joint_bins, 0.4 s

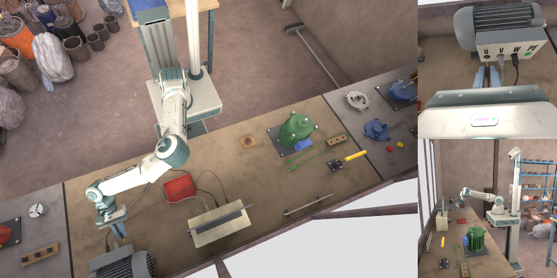R joints 10 76 -65 93 127 80 65, 594 -416 87, 77 1 -63, 2 -100 0, 12. Torso joints 542. Base. Camera 689 -75 1044, -37 16 -92, 35 94 2

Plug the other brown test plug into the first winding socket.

128 128 129 127 128 126 129 0 128 128 128 128
